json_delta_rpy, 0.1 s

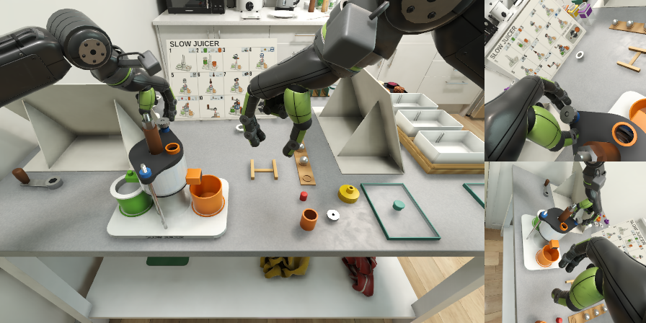R 385 -43 1129, 0 0 -100, 58 82 0, 35, tips 15 22 125, 24 72 126, 7 72 125, -10 40 66, -22 39 60. L 579 187 1042, 0 0 -100, -93 36 1, 40, tips 15 -19 124, 23 -74 125, 6 -74 125, -10 -42 64, -21 -39 59. Base. Head 0 41. Camera 107 1 1337, 75 0 -66, 0 -100 0

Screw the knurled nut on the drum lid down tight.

{"right": {"grip": 0.37}, "left": {"position": {"x": -0.1, "y": -0.6, "z": -0.7}, "rotation": {"roll": 0.1, "pitch": 0.2, "yaw": 11.1}}}
